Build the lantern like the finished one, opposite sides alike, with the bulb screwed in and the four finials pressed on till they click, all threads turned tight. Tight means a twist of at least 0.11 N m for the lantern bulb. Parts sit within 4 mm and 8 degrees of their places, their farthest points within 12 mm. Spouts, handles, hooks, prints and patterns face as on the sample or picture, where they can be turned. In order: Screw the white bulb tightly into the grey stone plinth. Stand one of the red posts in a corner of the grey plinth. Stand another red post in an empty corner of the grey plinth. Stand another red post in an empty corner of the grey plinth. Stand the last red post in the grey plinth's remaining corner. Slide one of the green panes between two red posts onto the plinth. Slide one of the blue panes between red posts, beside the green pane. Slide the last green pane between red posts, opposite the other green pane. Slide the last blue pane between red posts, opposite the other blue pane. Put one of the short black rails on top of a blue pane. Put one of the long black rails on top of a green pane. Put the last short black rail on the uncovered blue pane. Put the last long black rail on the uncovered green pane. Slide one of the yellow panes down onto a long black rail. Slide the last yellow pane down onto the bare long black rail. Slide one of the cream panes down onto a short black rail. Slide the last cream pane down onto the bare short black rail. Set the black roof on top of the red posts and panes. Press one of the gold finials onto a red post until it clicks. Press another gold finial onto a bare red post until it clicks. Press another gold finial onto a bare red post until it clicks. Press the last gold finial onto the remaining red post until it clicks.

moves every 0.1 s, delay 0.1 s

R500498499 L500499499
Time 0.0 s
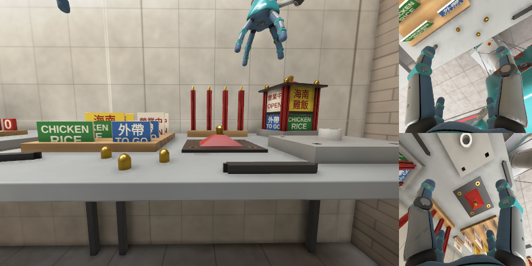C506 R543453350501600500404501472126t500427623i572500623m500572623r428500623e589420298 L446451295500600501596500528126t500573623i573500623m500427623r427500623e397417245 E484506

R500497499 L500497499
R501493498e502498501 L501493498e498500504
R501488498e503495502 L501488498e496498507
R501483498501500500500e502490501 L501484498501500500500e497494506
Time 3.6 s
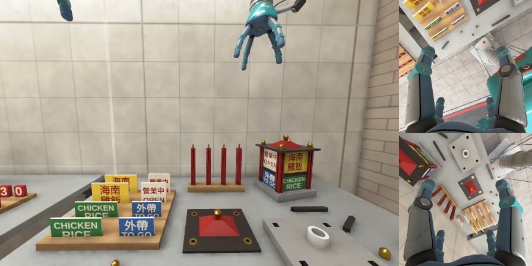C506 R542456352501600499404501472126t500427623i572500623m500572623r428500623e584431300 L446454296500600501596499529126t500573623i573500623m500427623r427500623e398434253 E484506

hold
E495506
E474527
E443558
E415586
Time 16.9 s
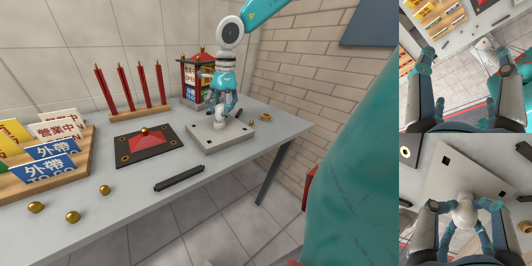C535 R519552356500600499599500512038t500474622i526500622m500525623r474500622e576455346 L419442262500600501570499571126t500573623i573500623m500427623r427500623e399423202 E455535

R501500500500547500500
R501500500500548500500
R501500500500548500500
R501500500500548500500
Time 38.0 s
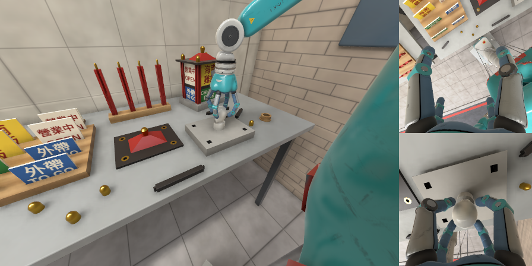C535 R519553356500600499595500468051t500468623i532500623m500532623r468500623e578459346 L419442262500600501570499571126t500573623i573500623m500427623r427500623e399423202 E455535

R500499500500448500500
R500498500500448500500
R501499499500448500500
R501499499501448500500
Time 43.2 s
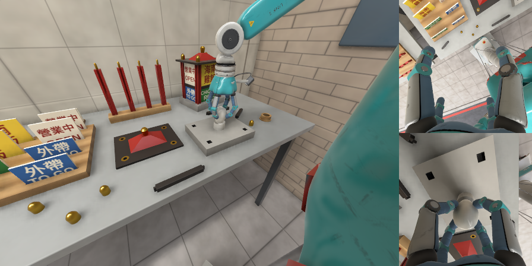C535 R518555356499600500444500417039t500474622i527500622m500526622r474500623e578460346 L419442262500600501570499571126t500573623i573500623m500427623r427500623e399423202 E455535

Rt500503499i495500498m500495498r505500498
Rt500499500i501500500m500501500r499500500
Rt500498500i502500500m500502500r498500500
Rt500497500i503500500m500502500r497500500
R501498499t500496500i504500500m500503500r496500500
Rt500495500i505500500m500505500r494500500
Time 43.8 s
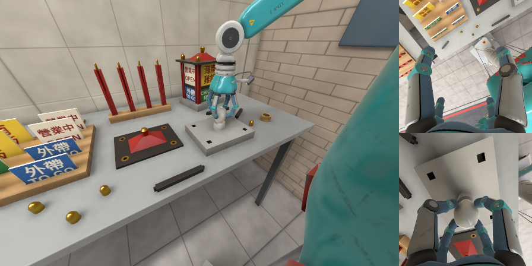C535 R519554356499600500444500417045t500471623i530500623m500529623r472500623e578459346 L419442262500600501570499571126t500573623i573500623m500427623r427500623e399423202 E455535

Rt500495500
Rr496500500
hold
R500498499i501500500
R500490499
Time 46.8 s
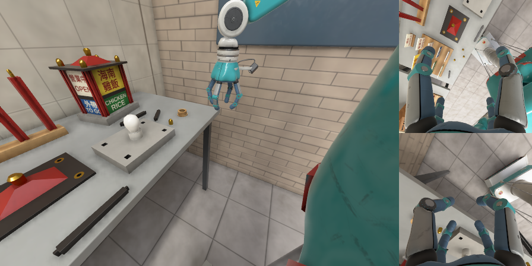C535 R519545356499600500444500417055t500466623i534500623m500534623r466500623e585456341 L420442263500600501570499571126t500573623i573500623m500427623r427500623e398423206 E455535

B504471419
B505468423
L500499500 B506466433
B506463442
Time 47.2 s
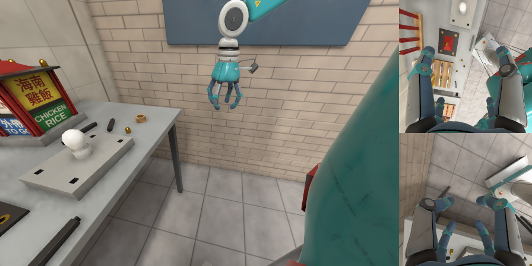C535 R519546356499600500444500417055t500466623i534500623m500534623r466500623e585456342 L420442263500600501570500571126t500573623i573500623m500427623r427500623e398423206 E455535

B505461447
R500499500 B504458451
B504456455
B504454459
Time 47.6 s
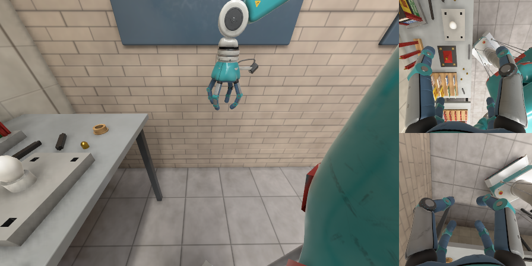C535 R519545356499600500444500417055t500466623i534500623m500534623r466500623e584456342 L420442263500600501570499571126t500573623i573500623m500427623r427500623e398423205 E455535

R499499500 B503452465
B502450472
B502448478
R500499500 L500499499 B501447484
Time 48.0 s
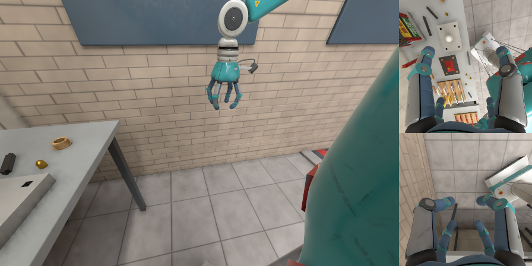C535 R519545356499600500444500417055t500466623i534500623m500534623r466500623e583456343 L420442263500600501570499571126t500573623i573500623m500427623r427500623e398423204 E455535

B500445492
B499445493
B499445491
hold
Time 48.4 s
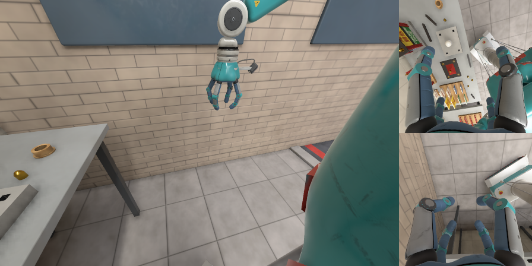C535 R519545356500600500444500417055t500466623i534500623m500534623r466500623e582456343 L420442263500600501570499571126t500573623i573500623m500427623r427500623e399423203 E455535

B505444502
B517443505
R498500502 B530444514
L496501504 B540445520
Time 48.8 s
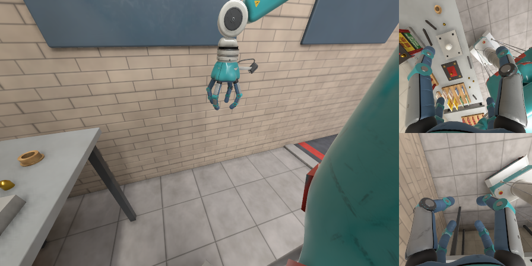C535 R519545357499600501444500417055t500466623i534500623m500534623r466500623e579456346 L420442263499600501570499571126t500573623i573500623m500427623r427500623e396423204 E455535

L497500501 B549446522
B556447523
B560448523
B562450524
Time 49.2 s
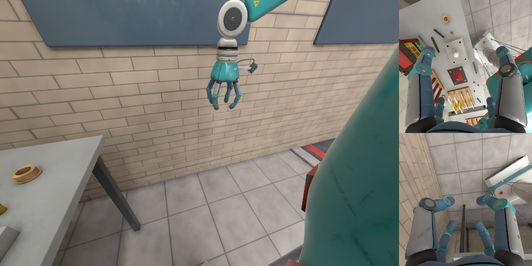C535 R519545357499600500444500417055t500466623i534500623m500534623r466500623e578456347 L420442262500600501570499571126t500573623i573500623m500427623r427500623e396423204 E455535

L499499500 B561451524
B557452525
R501498498 B550453525
B540453525
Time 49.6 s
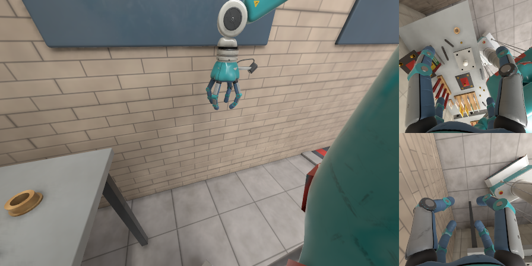C535 R519546357500600500444500417055t500466623i534500623m500534623r466500623e580456345 L419442263500600501570499571126t500573623i573500623m500427623r427500623e397423203 E455535

B529454525
B517454526
B506454528
L502498497 B500454538
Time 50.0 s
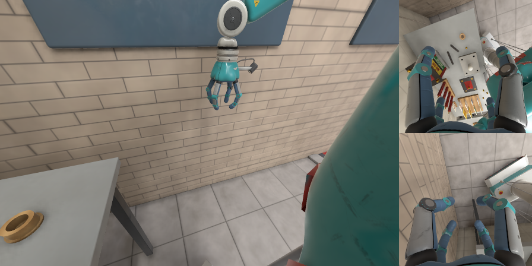C535 R519546356500600500444500417055t500466623i534500623m500534623r466500623e579456345 L420442263500600501570500571126t500573623i573500623m500427623r427500623e400423199 E455535

B497455538
B496458531
B497459538
B497460551
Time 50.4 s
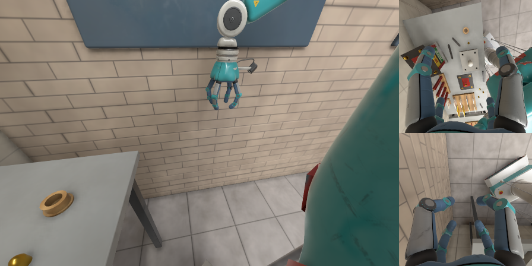C535 R519545356500600500444500417055t500466623i534500623m500534623r466500623e579456345 L419442263500600501570499571126t500573623i573500623m500427623r427500623e399423200 E455535

R498499499 L499499498 B497462564
B496464564
B496467559
B497470553
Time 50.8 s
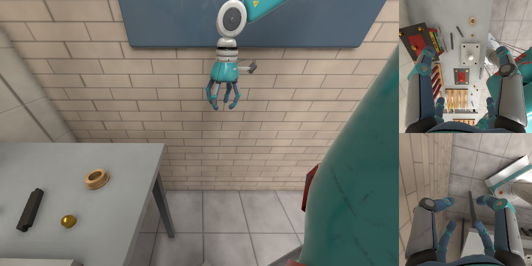C535 R518546356499600500444500417055t500466623i534500623m500534623r466500623e578456346 L419442262500600501570499571126t500573623i573500623m500427623r427500623e399423199 E455535

B498473547
B499474544
B500476535
B500477523
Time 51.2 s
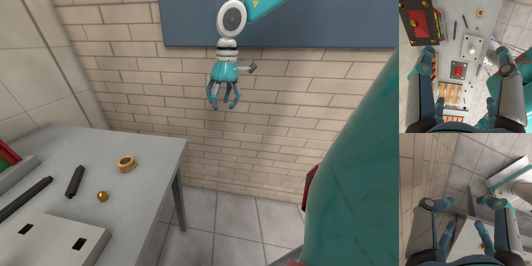C535 R518546356500600500444500417055t500466623i534500623m500534623r466500623e580456345 L419442262500600501570499571126t500573623i573500623m500427623r427500623e399423201 E455535

hold
R502498499
L502498499
hold
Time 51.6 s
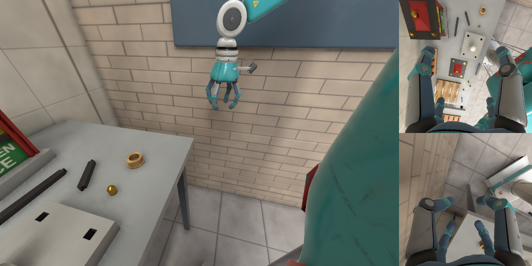C535 R519545356499600500444500417055t500466623i534500623m500534623r466500623e581456344 L419442262500600501570499571126t500573623i573500623m500427623r427500623e398423202 E455535

hold
hold
R501498499
hold
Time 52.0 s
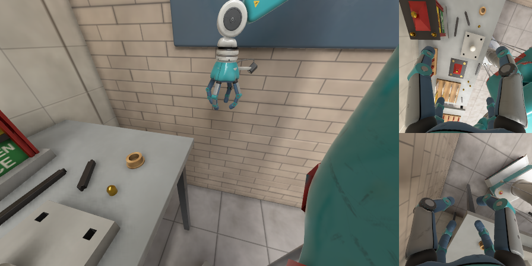C535 R519546356499600500444500417055t500466623i534500623m500534623r466500623e581456344 L419442262500600501570499571126t500573623i573500623m500427623r427500623e399423202 E455535

hold
B500500500
E509500
E531500
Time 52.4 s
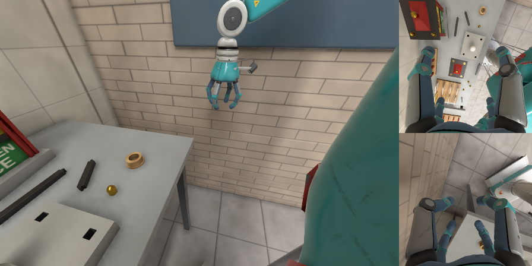C535 R519545356500600500444500417055t500466623i534500623m500534623r466500623e581456344 L419442263500600501570499571126t500573623i573500623m500427623r427500623e399423202 E455535

E564500
R499499500 E597500
R499499500 L500499499 E623500
E638500
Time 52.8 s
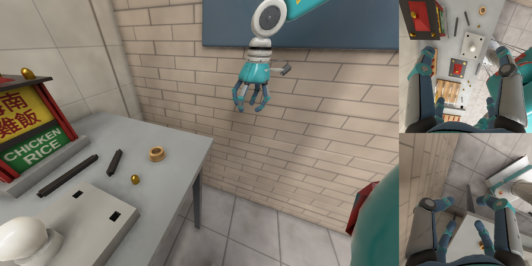C535 R554545346500600500423500436055t500466623i534500623m500534623r466500623e610456317 L432442284500600501587499548126t500573623i573500623m500427623r427500623e395423231 E471535

E640500
E628500
E604500
E569500
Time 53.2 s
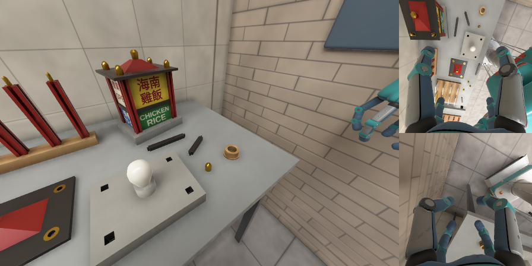C535 R610545297500600501401500489055t500466623i534500623m500534623r466500623e641456242 L474442311501600501600499492126t500573623i573500623m500427623r427500623e414423288 E505535

hold
hold
hold
hold
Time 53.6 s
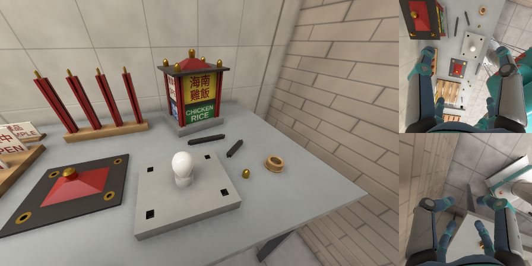C535 R620545277500600501400500507055t500466623i534500623m500534623r466500623e641456217 L489442315501600501597499475126t500573623i573500623m500427623r427500623e426423302 E515535

R500499498
hold
Lt500499500i499500500m500501500r501500500
L497502501t500491500i491500500m500509500r509500500
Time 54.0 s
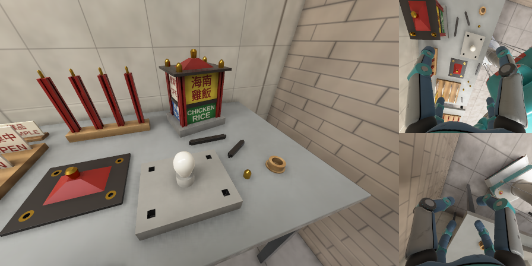C535 R621546276500600501400500507055t500466623i534500623m500534623r466500623e641456216 L489442315501600501597499475126t500573623i573500623m500427623r427500623e426423302 E515535

L493506505t500488500i488500500m500512500r512500500e489499498
L486514510500498500500t500489500i489500500m500511500r511500500e480497495
L478522514500496500500t500492500i489500500m500511500r511500500e473498494
L473528518500494500500t500494500i489500500m500511500r511500500e469502495
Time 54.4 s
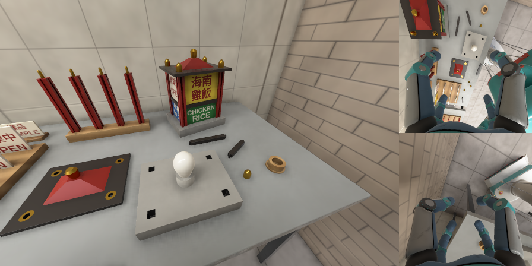C535 R621546276500600501400500507055t500466623i534500623m500534623r466500623e641456216 L485447318501600501597500477107t500560623i560500623m500440623r440500623e419422301 E515535

L470532521500491500500t500495500i489500500m500511500r511500500e469508498
L469534522500490500500t500495500i489500500m500511500r511500500
L469534522500491500500t500494500i489500500m500511500r511500500
L470534522500492500500t500492500i489500500m500511500r511500500
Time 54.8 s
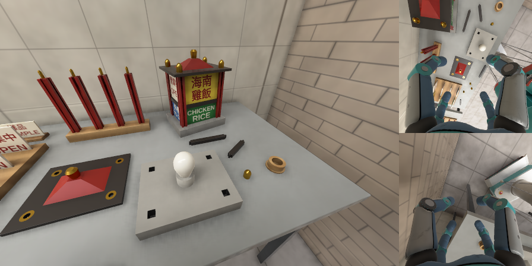C535 R621546276500600501400500507055t500466623i534500623m500534623r466500623e641456216 L474460326500600501599500487090t500554624i549500623m500451623r451500623e409426301 E515535

L470534522500493500500t500491500i488500500m500512500r512500500
L470534522500493500500t500491500i489500500m500511500r511500500
L469534522500492500500t500492500i495500500m500505500r505500500
L469534522500492500500t500489500i495500500m500505500r505500500
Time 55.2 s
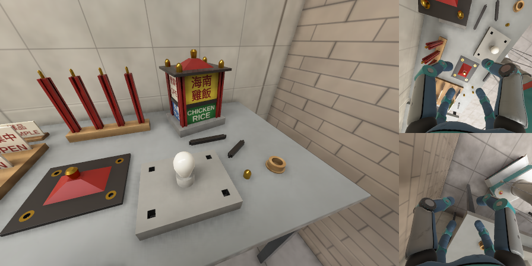C535 R621546276500600501400500507055t500466623i534500623m500534623r466500623e641456216 L459477337500600500600500500065t500543624i535500624m500465624r465500624e396436301 E515535

L469533523500493500500t500495499i492500498m500508498r508500498
L470533523500493500500t500483495i473500490m500527490r527500490
L470534522500492500500t500496499i496500499m500504499r504500499
L470534522500491500500t500486496i487500495m500513495r513500495
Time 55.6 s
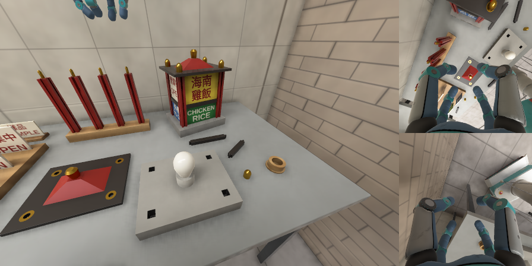C535 R621546276500600501400500507055t500466623i534500623m500534623r466500623e641456216 L446492347500600500599500512036t500530621i520500620m500480620r480500620e390444300 E515535

L470534522501490500500t500504502i514500504m500486504r486500504
L471532521501491500500t500504502
L473529520500493500500
L479524516500496500500
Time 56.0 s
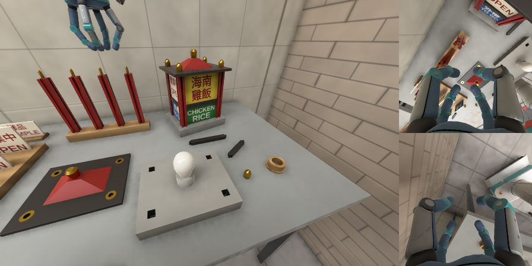C535 R621546276500600501400500507055t500466623i534500623m500534623r466500623e641456216 L433507357500600500597500525045t500530623i528500622m500472622r472500622e387450301 E515535

L486518510
L492509505
hold
hold
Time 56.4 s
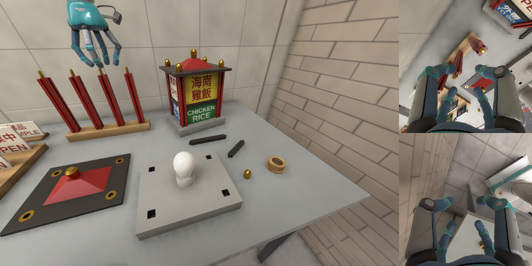C535 R621546276500600501400500507055t500466623i534500623m500534623r466500623e641456216 L427514361500600500596500527050t500532623i532500623m500468623r468500623e387453301 E515535

hold
hold
hold
L500497499
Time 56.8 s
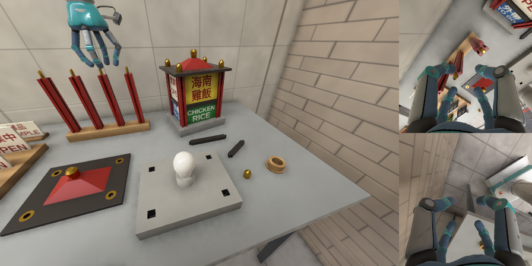C535 R621546276500600501400500507055t500466623i534500623m500534623r466500623e641456216 L427514361500600500596500527050t500532623i532500623m500468623r468500623e387453301 E515535

hold
hold
hold
L499498500500500502500
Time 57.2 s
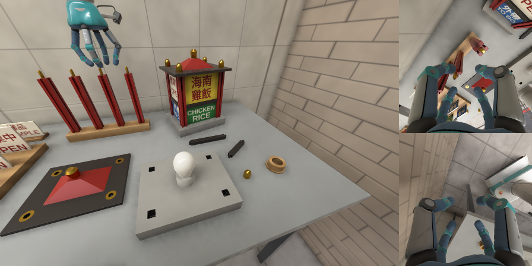C535 R621546276500600501400500507055t500466623i534500623m500534623r466500623e641456216 L427514361500600500596500527050t500532623i532500623m500468623r468500623e387453301 E515535

L498497502499500504500
L497498504498499508500
L497499504497499511500
L497500504497500509500
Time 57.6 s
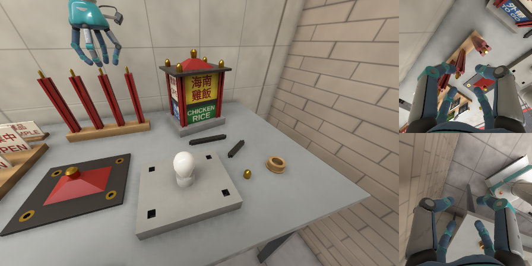C535 R621546276500600501400500507055t500466623i534500623m500534623r466500623e641456216 L426514362491600498596509528050t500532623i532500623m500468623r468500623e392453304 E515535

L497501503498500506500
hold
hold
hold
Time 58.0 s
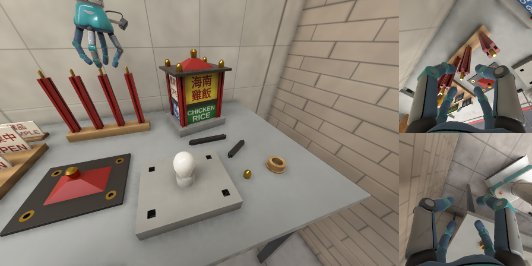C535 R621546276500600501400500507055t500466623i534500623m500534623r466500623e641456216 L425514363484599495595517528050t500532623i532500623m500468623r468500623e394453306 E515535

L496504498
L493511497501499501500t500496500i496500500m500504500r504500500
L492517497t500495500
L494520497t500495500i496500500m500504500r504500500
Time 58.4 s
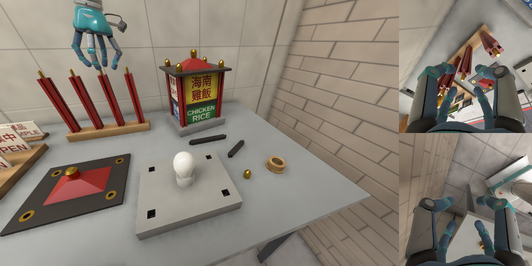C535 R621546276500600501400500507055t500466623i534500623m500534623r466500623e641456216 L423518363483598496594518528047t500530623i530500623m500470623r470500623e393455305 E515535

L496519498t500496500i496500500m500504500r504500500
L497515498t500496499i495500499m500505499r505500499
L498507499t500488496i483500494m500517494r517500494
Lt500497499i496500499m500504499r504500499
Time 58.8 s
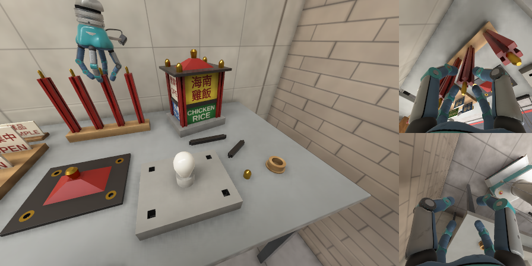C535 R621546276500600501400500507055t500466623i534500623m500534623r466500623e641456216 L421525362483598495594518528038t500525623i526500623m500474623r474500623e392457305 E515535

Lt500492497i489500496m500511496r511500496
Lt500501502i503500503m500497503r497500503
L500499499t500500502i501500503m500499503r499500503
Lt500501501i500500501m500500501r500500501
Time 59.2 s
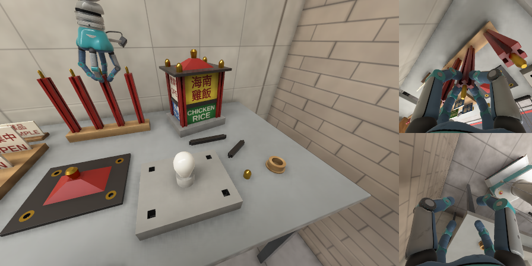C535 R621546276500600501400500507055t500466623i534500623m500534623r466500623e641456216 L421526362483598496594518529024t500519622i519500622m500481622r481500622e392458305 E515535

Lt500488494i482500491m500518491r518500491
Lt500498501i498500501m500502501r502500501
Lt500502501i502500501m500498501r498500501
Lt500492496i487500493m500513493r513500493
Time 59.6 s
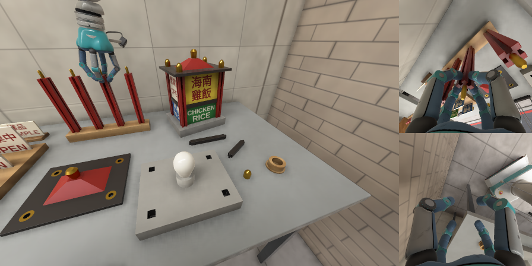C535 R621546276500600501400500507055t500466623i534500623m500534623r466500623e641456216 L421526362483598496594518528020t500517623i516500622m500484622r484500622e392458305 E515535

Lt500482488i473500481m500527481r527500481
Lt500477485i468500476m500532476r532500476
Lt500479486i470500477m500530477r530500477
Lt500481487i471500478r529500478
Lt500481487
hold
L500497499
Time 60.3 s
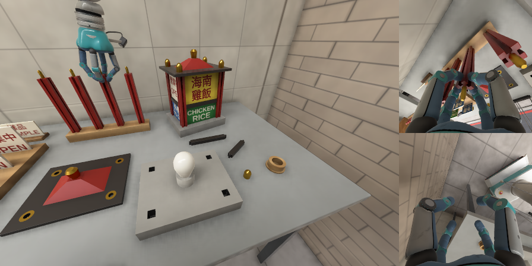C535 R621546276500600501400500507055t500466623i534500623m500534623r466500623e641456216 L421526362483598496594518528014t500514620i514500620m500486620r486500620e392458305 E515535

L500490499
L500480499
L504467498e502484498
L511460495e504481498
